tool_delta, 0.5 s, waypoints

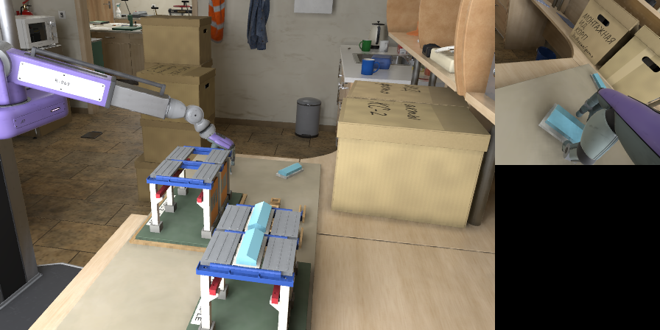R -76 634 1549, 2 100 0, 100 -2 8, 28, tips 15 15 122, 15 79 123, 7 37 87, -8 31 78, -18 32 70. Base. Camera 673, 1 38 92, 100 -2 0

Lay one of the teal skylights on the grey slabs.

R500500505500500500496t500502500i500495500m499500501r500500499l500500501 B500500500
